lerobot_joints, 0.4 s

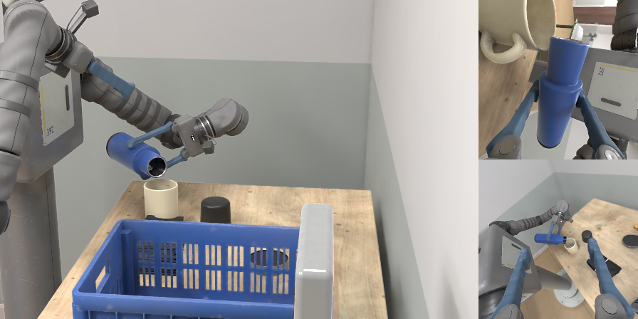R joints 54 60 9 131 -86 111 -16, 300 -206 1298, 20 83 -53, 89 -38 -27, 124. L joints 41 34 -42 111 -99 131 -28, 274 81 1024, -80 -48 -35, -31 -16 94, 70. Camera 880 -1697 1656, -19 93 -32, 98 20 0
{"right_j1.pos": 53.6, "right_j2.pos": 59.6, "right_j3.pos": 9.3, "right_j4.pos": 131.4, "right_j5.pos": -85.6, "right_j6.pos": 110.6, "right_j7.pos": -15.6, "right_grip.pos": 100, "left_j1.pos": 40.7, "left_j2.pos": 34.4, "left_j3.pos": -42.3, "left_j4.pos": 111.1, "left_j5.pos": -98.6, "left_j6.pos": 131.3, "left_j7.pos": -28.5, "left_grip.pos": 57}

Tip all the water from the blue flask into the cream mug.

{"right_j1.pos": 53.5, "right_j2.pos": 59.6, "right_j3.pos": 9.3, "right_j4.pos": 131.5, "right_j5.pos": -85.6, "right_j6.pos": 110.6, "right_j7.pos": -15.6, "right_grip.pos": 100, "left_j1.pos": 41.4, "left_j2.pos": 33.8, "left_j3.pos": -42.9, "left_j4.pos": 110.2, "left_j5.pos": -98.3, "left_j6.pos": 132.4, "left_j7.pos": -26.2, "left_grip.pos": 49}
